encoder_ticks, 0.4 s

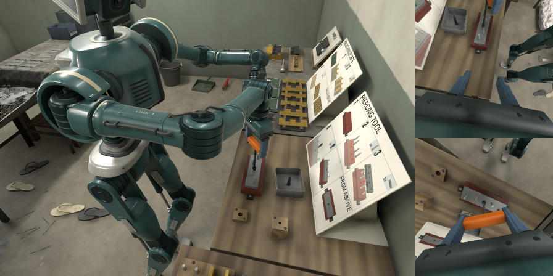R joints 87 6 -97 82 -92 83 -141, 451 37 970, 1 -2 -100, -60 80 -2, 79. L joints 26 58 -25 103 94 -85 116, 419 261 966, 1 -57 -82, -100 0 -1, 58. Torso joints 461. Base. Camera 498 -650 1548, -23 75 -62, 97 25 -6
3042,2120,940,2984,998,2993,447,79,2341,2706,1769,3224,3118,1080,3367,58,461,0,0,2048

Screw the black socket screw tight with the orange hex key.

3034,2122,949,2985,992,2996,1005,65,2341,2706,1769,3223,3118,1080,3367,58,461,0,0,2048
